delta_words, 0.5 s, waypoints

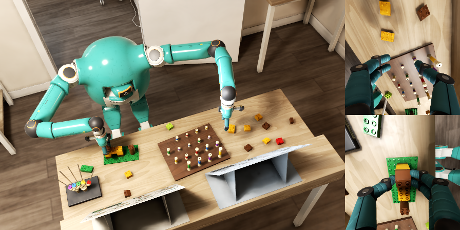R -441 1523 957, 0 100 2, -13 -2 99, 25, tips 0 -20 144, 12 23 146, -12 22 146. L 186 1454 1049, 0 100 0, -4 0 -100, 52, tips 0 35 146, 12 -34 147, -12 -34 146. Base. Camera 2362, -5 79 61, 100 6 0

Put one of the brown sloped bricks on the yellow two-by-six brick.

R right 0 tipaway 0 open 14t500490500i500508500m500508500 L right 0 open 1t500500500i500499500m500500500 B501501500
